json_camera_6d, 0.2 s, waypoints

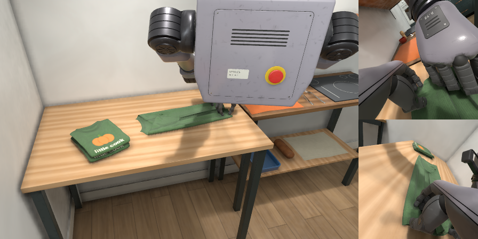R 245 -35 1409, -1 88 48, -99 6 -13, 27, tips 15 23 124, 22 65 125, 5 66 125, -12 63 122, -32 67 110. L 204 -93 1498, 5 87 49, -87 28 -41, 25, tips 16 -26 125, 22 -66 126, 5 -66 125, -12 -66 121, -32 -66 109. Base. Camera 756, 1 -84 -55
{"right": {"position": [0.245, -0.035, 1.409], "rotation": [0.139, 0.472, -0.870, -0.990, 0.060, -0.126], "gripper": 0.027, "thumb": [0.015, 0.023, 0.124], "index": [0.022, 0.065, 0.125], "middle": [0.005, 0.066, 0.125], "ring": [-0.012, 0.063, 0.122], "little": [-0.032, 0.067, 0.110]}, "left": {"position": [0.204, -0.093, 1.498], "rotation": [0.493, 0.407, -0.769, -0.869, 0.285, -0.406], "gripper": 0.025, "thumb": [0.016, -0.026, 0.125], "index": [0.022, -0.066, 0.126], "middle": [0.005, -0.066, 0.125], "ring": [-0.012, -0.066, 0.121], "little": [-0.032, -0.066, 0.109]}, "base": [0.000, 0.000, 0.000]}

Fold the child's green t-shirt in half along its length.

{"right": {"position": [0.239, -0.030, 1.408], "rotation": [0.139, 0.468, -0.873, -0.990, 0.055, -0.128], "gripper": 0.015, "thumb": [0.015, 0.030, 0.124], "index": [0.021, 0.057, 0.125], "middle": [0.005, 0.059, 0.125], "ring": [-0.011, 0.055, 0.122], "little": [-0.031, 0.057, 0.110]}, "left": {"position": [0.198, -0.087, 1.495], "rotation": [0.492, 0.404, -0.771, -0.869, 0.282, -0.407], "gripper": 0.010, "thumb": [0.015, -0.034, 0.124], "index": [0.021, -0.055, 0.125], "middle": [0.005, -0.059, 0.125], "ring": [-0.012, -0.060, 0.121], "little": [-0.030, -0.059, 0.109]}, "base": [0.000, 0.000, 0.000]}
